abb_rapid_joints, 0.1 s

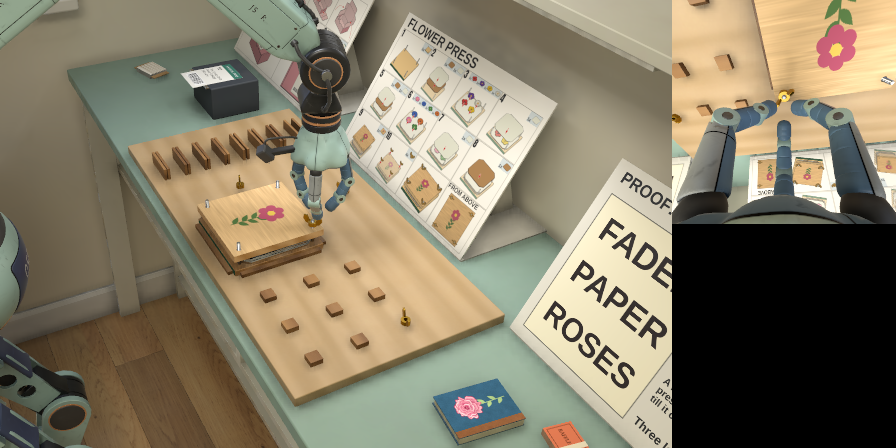R joints 11 38 88 2 46 -73, 536 -111 901, 0 1 -100, 51 86 0, 20, tips 0 -18 147, 16 9 146, -15 9 147. Torso joints 283. Base. Camera 161 -1090 1632, 31 75 -59, 93 -36 3
MoveAbsJ [11.5,38.4,88.1,2.4,46.3,-72.5], vmax, fine, tool0;
g_MoveTo 19.9;
Set_thumb [0.0,-18.1,146.6];
Set_index [15.9,8.8,146.5];
Set_middle [-15.3,9.0,146.7];
Set_torso [283.0];
Set_base [0.0,0.0,0.0];

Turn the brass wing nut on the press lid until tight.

MoveAbsJ [11.1,38.1,88.6,2.3,46.1,-99.2], vmax, fine, tool0;
g_MoveTo 20.2;
Set_thumb [0.0,-18.2,146.6];
Set_index [16.5,9.4,146.6];
Set_middle [-14.7,9.4,146.4];
Set_base [-0.2,-0.1,0.0];
